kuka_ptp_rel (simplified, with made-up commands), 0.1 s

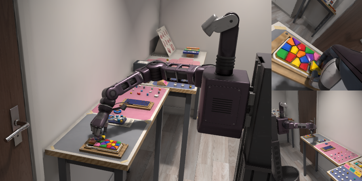R joints 87 27 -106 80 115 -41 -41, 532 1 856, -1 1 -100, 17 98 1, 5, tips 14 26 90, 15 50 92, 5 37 60, -8 35 53, -18 33 49. Torso joints 628. Base. Camera 90 1056 1500, 25 -91 -34, -96 -27 3

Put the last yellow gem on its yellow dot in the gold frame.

PTP_REL {A1 0.08, A2 0.02, A3 -0.23, A4 0.12, A5 -0.31, A6 0.22, A7 0.42}
GRIP(3.1)
